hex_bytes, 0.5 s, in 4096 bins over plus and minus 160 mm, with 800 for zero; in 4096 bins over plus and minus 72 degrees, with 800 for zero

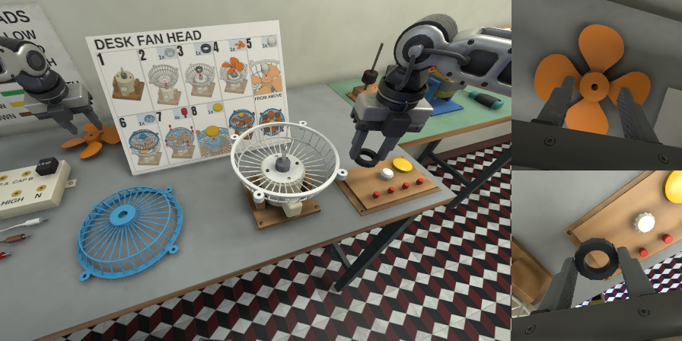R 234 314 342, -1 100 1, 100 1 -6, 47. L -454 355 489, -10 95 29, 95 -1 33, 50. Base. Head 2 47. Camera 410, 0 73 68, 100 0 0

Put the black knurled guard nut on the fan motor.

7124703D980A8044DBA958008008008008008008BA800800800800800
